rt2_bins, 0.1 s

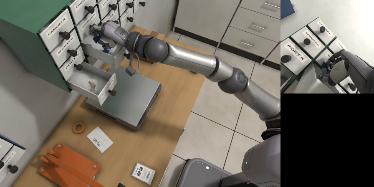R 767 -13 572, 81 9 -58, 58 -1 81, 8, tips 15 24 91, 15 52 91, 6 38 54, -8 36 48. Camera 430 341 1052, 22 -44 -87, -89 -46 1

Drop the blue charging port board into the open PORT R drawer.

0 128 128 128 128 128 128 255 128 128 128 128 128 128 128 128 128 128 128 128
